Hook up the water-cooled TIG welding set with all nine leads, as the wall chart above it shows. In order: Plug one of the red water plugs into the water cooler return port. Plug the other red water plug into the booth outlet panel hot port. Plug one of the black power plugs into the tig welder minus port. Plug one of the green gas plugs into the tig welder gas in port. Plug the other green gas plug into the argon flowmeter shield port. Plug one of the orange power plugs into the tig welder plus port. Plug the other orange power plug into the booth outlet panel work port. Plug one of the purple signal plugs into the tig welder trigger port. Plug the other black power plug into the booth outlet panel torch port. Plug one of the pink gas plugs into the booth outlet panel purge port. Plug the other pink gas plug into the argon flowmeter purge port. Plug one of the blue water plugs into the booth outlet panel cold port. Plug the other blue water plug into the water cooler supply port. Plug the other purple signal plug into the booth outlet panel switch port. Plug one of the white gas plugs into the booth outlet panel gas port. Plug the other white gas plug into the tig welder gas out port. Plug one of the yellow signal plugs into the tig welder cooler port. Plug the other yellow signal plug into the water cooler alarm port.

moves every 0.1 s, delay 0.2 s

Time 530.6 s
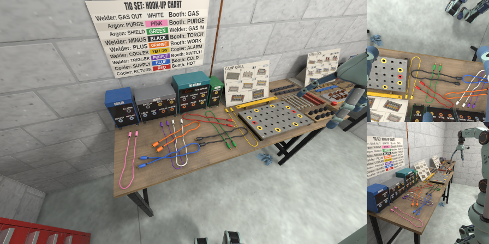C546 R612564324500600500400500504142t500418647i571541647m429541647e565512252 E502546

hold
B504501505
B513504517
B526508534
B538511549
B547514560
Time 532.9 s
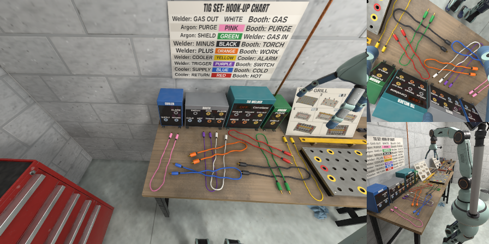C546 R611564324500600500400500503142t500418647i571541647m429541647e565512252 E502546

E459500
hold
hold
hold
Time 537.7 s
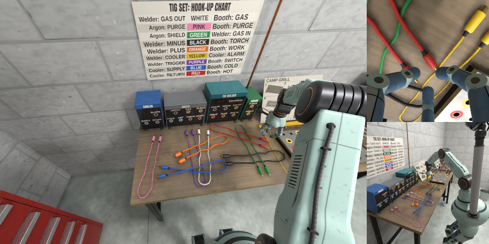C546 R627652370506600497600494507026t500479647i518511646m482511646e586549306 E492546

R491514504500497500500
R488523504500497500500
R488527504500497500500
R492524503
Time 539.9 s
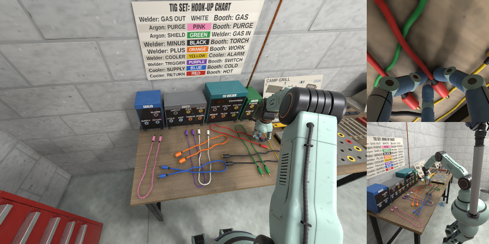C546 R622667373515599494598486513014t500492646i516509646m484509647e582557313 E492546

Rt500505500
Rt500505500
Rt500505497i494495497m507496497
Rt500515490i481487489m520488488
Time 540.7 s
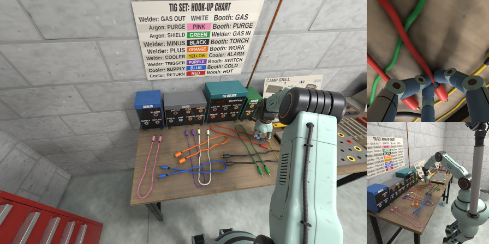C546 R622667373516599493598485513002t500498646i513510645m493505643e582557313 E492546

R500500499
hold
Rt500513492i485489490m511494493
Rt500516490i481487488m514492491
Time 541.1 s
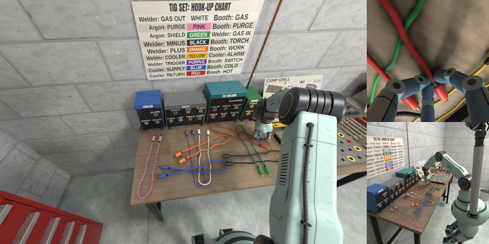C546 R622667373516599493598485513003t500497646i513510646m492505644e582557312 E492546

Rt500517489i480486486m516491489
R500495500i479485486
R500487500t500515491i482487489m514492492
R500483500t500511493i487490492m509495494
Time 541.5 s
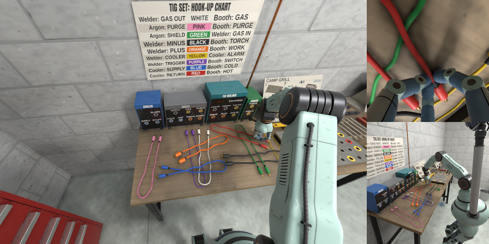C546 R622667373516599493598485513002t500498646i513510646m492504643e582556312 E492546

R500484500
R501489500
Rt500512493
R500499500m510495495
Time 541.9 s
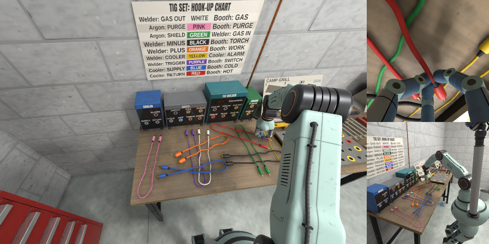C546 R622660373516599494598485513003t500497646i513510646m492504643e581553310 E492546

hold
hold
R495488499500495500500
R490473498500488500500
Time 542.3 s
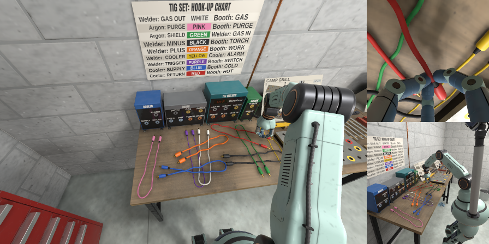C546 R622660373516599494598485513003t500497646i513510646m492504644e581553310 E492546

R486459496500482499500
R483453495500478500500
R479451496500476500500t500513492i485489491m511494493
R475453496500476500500t500516490i482487488m514492490
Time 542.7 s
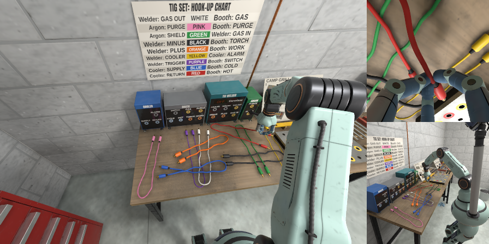C546 R617647372517598497593484533003t500497646i513510646m492504644e576541303 E492546

R470456495500477500500t500518488i479485485m517491488
R466460495499477501500t500521486i476484482m520489485
R462464496499474501500t500523484i474482480m522488483
R459471496500471500500t500525482i471481477m525486480
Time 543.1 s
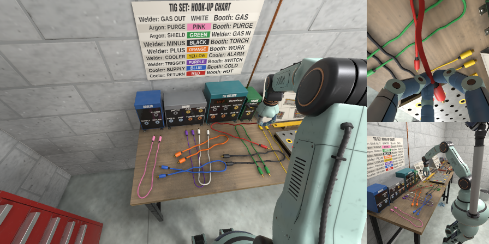C546 R606627370518598504576484563002t500497646i513510646m492504643e568529292 E492546

R455477496500470500500
R451480496500471500500
R449483496500472500500
R448486496500474501500m524487481
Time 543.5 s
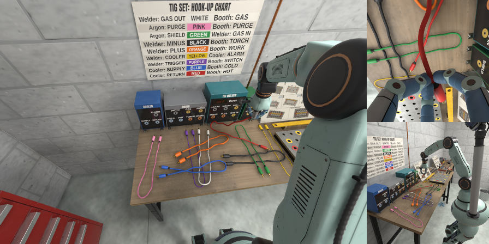C546 R584614368514598512537484591001t500498646i512510645m493503643e559521282 E492546

R448487496499475501500
R448488496499475500500
R448490497500474500500
R447493497500474501500
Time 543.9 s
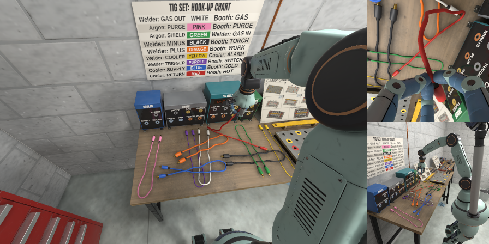C546 R564609367510598516505484599001t500498646i512510645m493503643e553517275 E492546

R447497496500474501500
R446500497500474501500
R447504497500481501500
R447508497500488501500
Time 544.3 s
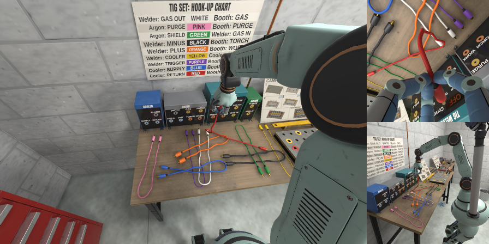C546 R541607365504598519466484593001t500498646i511510645m493503643e549516273 E492546

R448513498500491500500
R448517498500492500500
R449520498500492501500
R451522498500492501500
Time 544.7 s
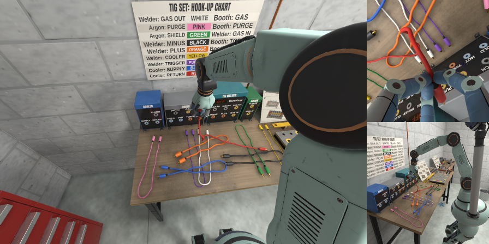C546 R519611365501598519449484585001t500497646i511510645m493503643e542519277 E492546

R451523499500492501500
R453524498500492501500
R453526498500491501500
R454528499500490500500
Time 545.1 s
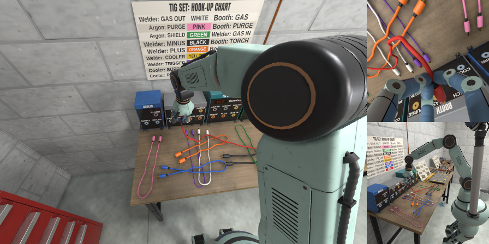C546 R497620364498598519439484578001t500497646i511511645m493503643e533524283 E492546

R457532499500493500500
R461537500
R469542502
R476544504
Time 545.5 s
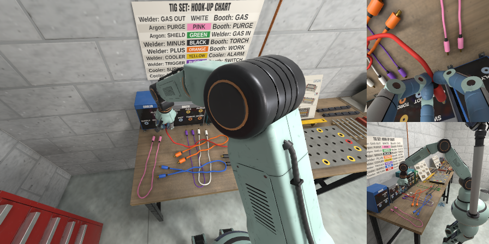C546 R478633364497598518431484571001t500497646i511511645m493503643e522533290 E492546

R483537510
R489526516
R494516516
R498507512t500523484i475481480m522489484
